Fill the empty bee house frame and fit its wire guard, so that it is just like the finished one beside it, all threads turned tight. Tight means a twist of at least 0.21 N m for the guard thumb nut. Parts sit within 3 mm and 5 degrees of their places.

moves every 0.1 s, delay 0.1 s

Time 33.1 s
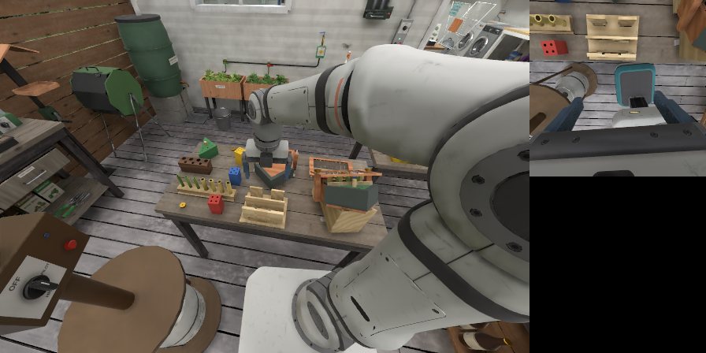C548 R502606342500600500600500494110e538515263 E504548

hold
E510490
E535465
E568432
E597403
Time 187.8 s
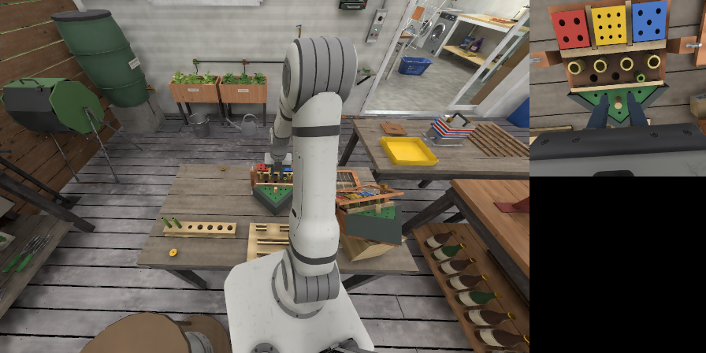C550 R511659381501600500600499497028e519529324 E483550

R449503477
R449503477
R449503477
R450502478
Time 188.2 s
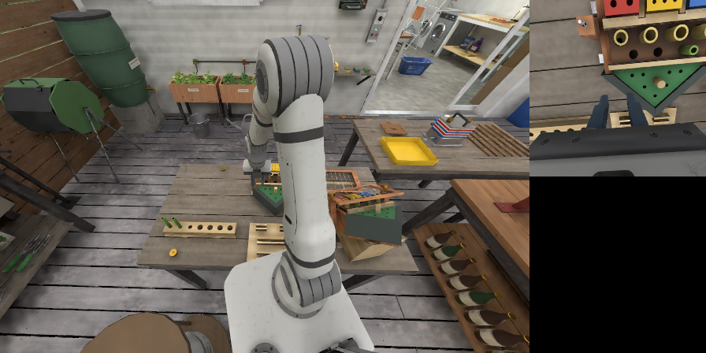C550 R490660372501600500600499497028e509528320 E483550

R449502478
R449503478
R449503478
R449503478
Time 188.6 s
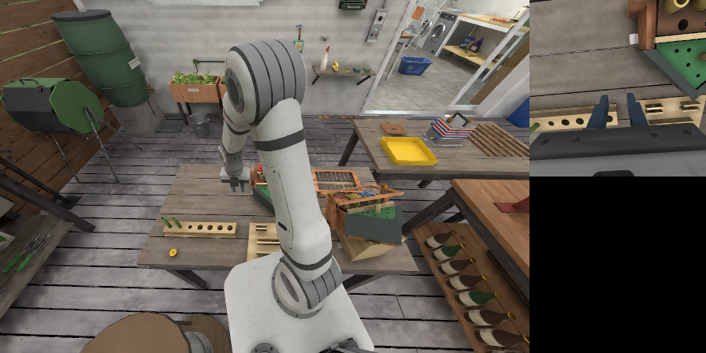C550 R468662363501600500600499497028e498528316 E483550

R449502478
R449503477
R449503478
R449502478
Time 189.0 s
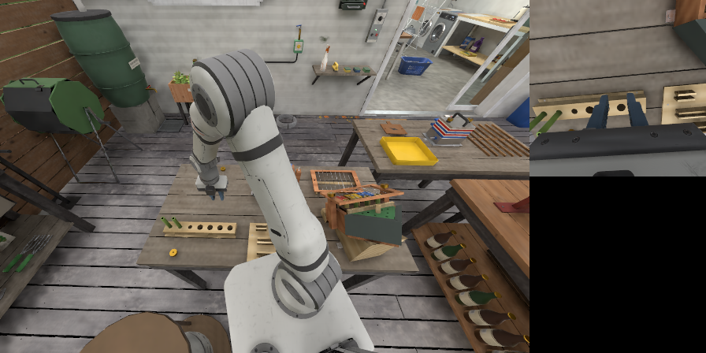C550 R447663353501600500600499497028e487531312 E483550

R450502478
R450503477
R450503478
R452502479
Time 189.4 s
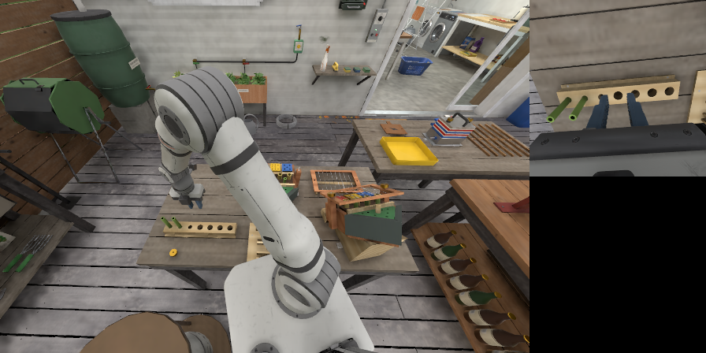C550 R425664344501600500600499497028e475536309 E483550

R456502480
R467502485
R479501491
R490500496
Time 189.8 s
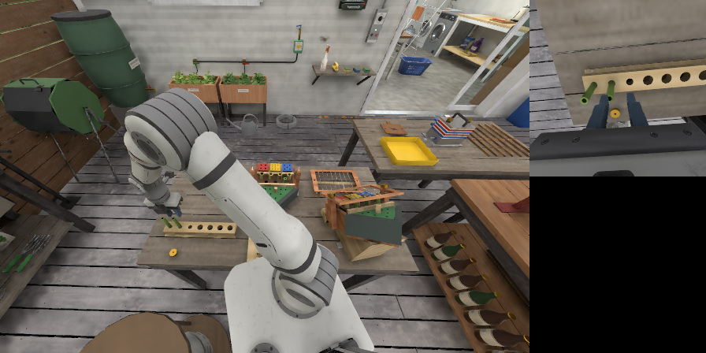C550 R408665336501600500600499497028e466541305 E483550

hold
hold
hold
R500504500
R500510500
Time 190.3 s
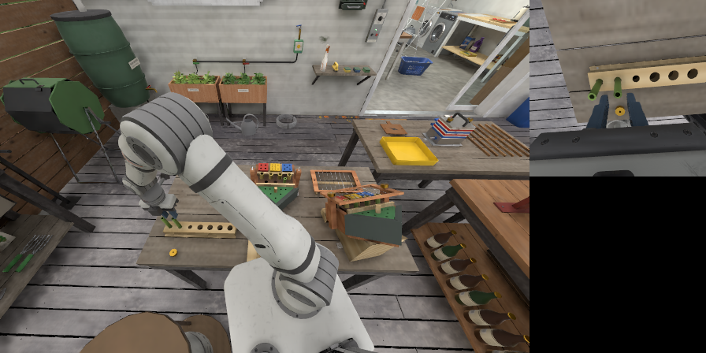C550 R405665335500600500600500497028e464542304 E483550

R500516500
R500519500
R500517500
R500512500
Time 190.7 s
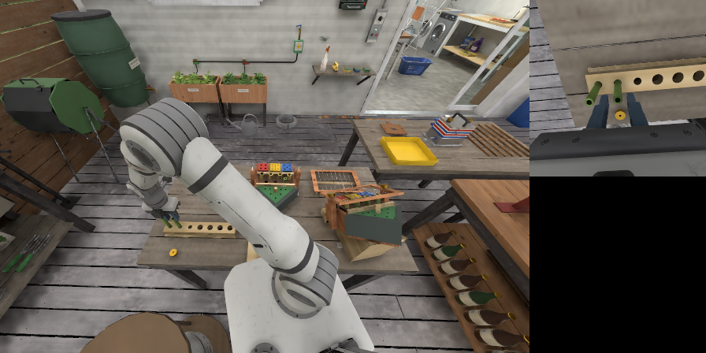C550 R405671335500600500600500497028e462545306 E483550

R501506500
hold
R500500500
R500500500500500500482
